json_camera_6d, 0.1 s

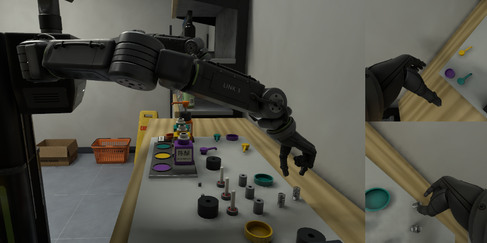R 278 125 644, -1 97 24, 99 -2 12, 16, tips 13 19 105, 13 60 105, 5 36 62, -9 34 55, -18 33 50. L 145 -147 1127, 0 97 24, -98 -4 18, 81, tips 13 10 103, 18 -89 104, 3 -90 105, -11 -90 102, -24 -88 86. Base. Camera 1217, 0 -97 -24
{"right": {"position": [0.278, 0.125, 0.644], "rotation": [-0.122, -0.239, 0.963, 0.992, -0.020, 0.121], "gripper": 0.016, "thumb": [0.013, 0.019, 0.105], "index": [0.013, 0.060, 0.105], "middle": [0.005, 0.036, 0.062], "ring": [-0.009, 0.034, 0.055], "little": [-0.018, 0.033, 0.050]}, "left": {"position": [0.145, -0.147, 1.127], "rotation": [-0.187, 0.237, -0.953, -0.982, -0.044, 0.181], "gripper": 0.081, "thumb": [0.013, 0.010, 0.103], "index": [0.018, -0.089, 0.104], "middle": [0.003, -0.090, 0.105], "ring": [-0.011, -0.090, 0.102], "little": [-0.024, -0.088, 0.086]}, "base": [0.000, 0.000, 0.000]}

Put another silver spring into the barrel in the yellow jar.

{"right": {"position": [0.288, 0.131, 0.635], "rotation": [-0.070, -0.243, 0.968, 0.998, -0.015, 0.068], "gripper": 0.016, "thumb": [0.013, 0.019, 0.105], "index": [0.013, 0.059, 0.105], "middle": [0.005, 0.036, 0.062], "ring": [-0.009, 0.034, 0.054], "little": [-0.017, 0.033, 0.049]}, "left": {"position": [0.145, -0.147, 1.127], "rotation": [-0.187, 0.237, -0.953, -0.982, -0.045, 0.181], "gripper": 0.081, "thumb": [0.013, 0.010, 0.103], "index": [0.018, -0.089, 0.104], "middle": [0.003, -0.090, 0.105], "ring": [-0.011, -0.090, 0.102], "little": [-0.024, -0.088, 0.086]}, "base": [0.000, 0.000, 0.000]}
